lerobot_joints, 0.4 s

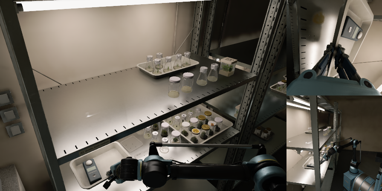R joints -98 11 91 -34 65 149, 290 749 1107, 44 48 -76, 52 55 65, 10. Camera -370 480 1960, 86 15 -49, 17 -98 1
{"j1.pos": -97.6, "j2.pos": 10.6, "j3.pos": 91.2, "j4.pos": -34.3, "j5.pos": 65.5, "j6.pos": 148.6, "grip.pos": 9}

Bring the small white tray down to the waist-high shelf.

{"j1.pos": -93.1, "j2.pos": 18.7, "j3.pos": 97.0, "j4.pos": -33.5, "j5.pos": 63.0, "j6.pos": 146.2, "grip.pos": 0}
